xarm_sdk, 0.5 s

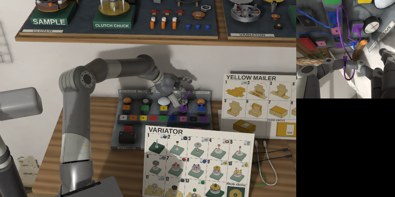R 483 -608 1020, -19 -65 -74, 87 -46 18, 4, tips 0 -16 159, 30 97 176, 0 11 161, -30 98 175. Base. Camera -694 62 2160, 71 -29 -64, -40 -92 -2
arm.set_servo_cartesian([483.0, -608.1, 1019.9, 166.6, 40.6, 53.6])
arm.set_gripper_position(21)
arm.move_thumb(0.0, -16.0, 158.5)
arm.move_index(30.3, 96.8, 175.6)
arm.move_middle(0.0, 11.1, 160.7)
arm.move_ring(-30.3, 97.5, 174.9)
base.move(0.0, 0.0, 0.0)

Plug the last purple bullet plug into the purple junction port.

arm.set_servo_cartesian([430.7, -681.2, 980.3, 182.4, 34.3, 74.9])
arm.set_gripper_position(0)
arm.move_thumb(0.0, 1.0, 148.5)
arm.move_index(30.3, 94.8, 176.7)
arm.move_middle(0.0, -13.9, 143.7)
arm.move_ring(-30.3, 94.4, 176.1)
